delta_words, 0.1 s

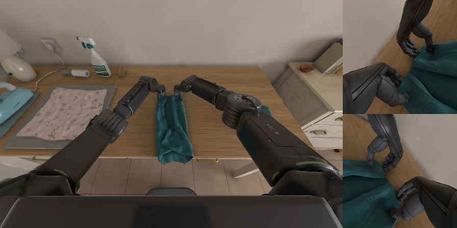R 43 588 563, 0 100 0, -44 0 90, 27, tips 12 18 104, 18 57 105, 3 57 105, -10 57 102, -23 62 92. L -65 589 563, 0 100 -1, -44 -1 -90, 27, tips 12 -19 104, 17 -58 105, 4 -58 105, -10 -58 102, -23 -61 92. Base. Head 0 54. Camera 1403, 0 81 58, 100 0 0

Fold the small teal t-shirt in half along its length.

R right 3 down 2 near 5 tipaway 0 close 7t501503500i500495500m500496500r500494500l500496500 L left 3 down 2 near 4 tipaway 0 close 6t501497500i500504500m500503500r500505500l500505500 B500500500
